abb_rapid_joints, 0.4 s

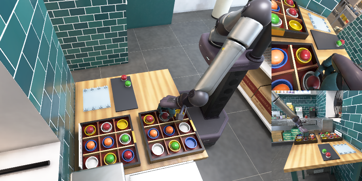R joints -69 55 -22 88 -26 47 116, 449 344 51, 0 0 -100, 76 -65 0, 17, tips 15 23 124, 15 67 126, 7 43 71, -10 41 63, -21 39 57. Torso joints 680. Base. Camera 659 815 831, -8 -64 -77, -99 13 0
MoveAbsJ [-69.3,54.6,-22.0,88.2,-26.3,46.6,115.7], vmax, fine, tool0;
g_MoveTo 16.7;
Set_thumb [15.3,23.2,124.5];
Set_index [15.1,66.6,125.7];
Set_middle [6.7,43.1,71.1];
Set_ring [-10.0,40.8,62.9];
Set_little [-21.0,39.5,56.9];
Set_torso [680.0];
Set_base [0.0,0.0,0.0];

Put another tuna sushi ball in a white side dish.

MoveAbsJ [-69.2,54.7,-22.0,88.1,-26.3,46.7,115.6], vmax, fine, tool0;
g_MoveTo 20.6;
Set_thumb [15.2,22.1,124.5];
Set_index [15.2,72.0,125.7];
Set_middle [6.7,43.1,73.1];
Set_ring [-10.0,40.8,64.4];
Set_little [-21.4,39.4,57.6];
Set_base [0.1,0.0,0.0];
